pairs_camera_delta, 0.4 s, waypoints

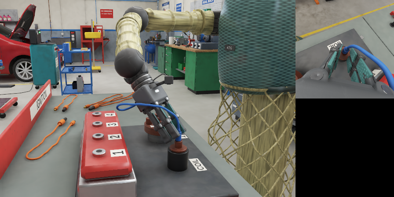R 69 92 719, 53 84 -14, -56 22 -80, 25. Base. Camera 384, 0 -97 -25

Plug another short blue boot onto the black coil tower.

position x=-12 y=-28 z=+1 rotation rx=+0.0 ry=+0.0 rz=+0.0
